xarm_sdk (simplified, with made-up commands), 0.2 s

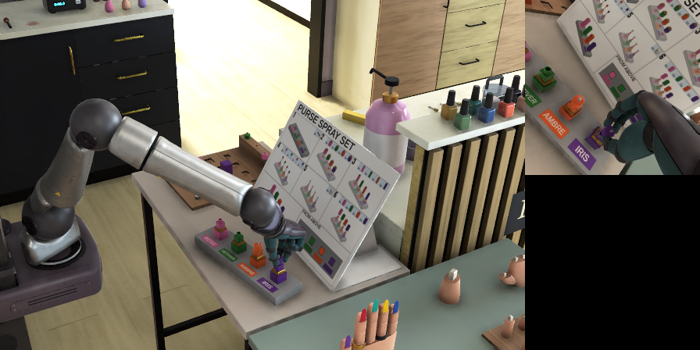R 506 -281 86, -1 1 -100, 88 48 -1, 10, tips 15 35 124, 24 61 125, 6 59 125, -10 42 56, -22 42 51. Base. Camera -84 -1344 1033, 39 76 -51, 89 -45 1
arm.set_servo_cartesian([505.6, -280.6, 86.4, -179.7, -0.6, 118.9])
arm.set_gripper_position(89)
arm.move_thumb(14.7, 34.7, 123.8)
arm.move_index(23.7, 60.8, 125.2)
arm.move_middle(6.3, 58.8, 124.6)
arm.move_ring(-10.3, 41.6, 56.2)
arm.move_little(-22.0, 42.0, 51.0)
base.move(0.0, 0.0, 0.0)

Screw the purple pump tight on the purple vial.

arm.set_servo_cartesian([503.8, -280.1, 85.6, -179.9, -0.2, 86.7])
arm.set_gripper_position(0)
arm.move_thumb(17.0, 58.7, 113.7)
arm.move_index(21.5, 49.6, 120.8)
arm.move_middle(6.0, 46.9, 118.8)
arm.move_ring(-10.2, 42.5, 55.8)
arm.move_little(-21.5, 41.6, 51.0)
base.move(-0.1, 0.1, 0.0)
